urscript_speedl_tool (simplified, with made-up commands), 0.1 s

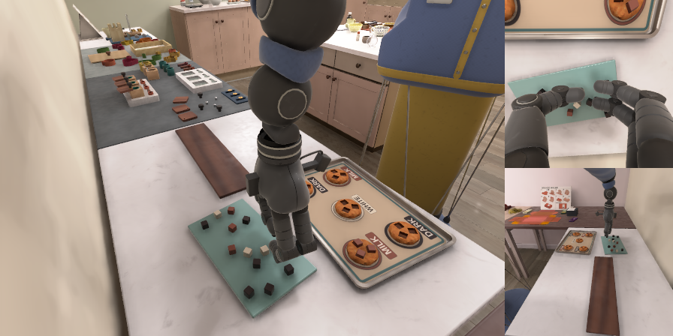R 29 386 325, 1 100 0, 34 0 -94, 12, tips 0 -18 158, 15 17 160, -15 16 160. Camera 1219, -3 58 82, 100 5 0

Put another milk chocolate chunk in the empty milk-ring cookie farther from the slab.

speedl(in_tool([-0.173, -0.082, -0.007, 0.00, 0.01, 0.49]), a=5)
rq_move(235)
set_thumb([0.000, 0.000, 0.000])
set_index([0.000, 0.000, 0.000])
set_middle([0.000, 0.000, 0.000])
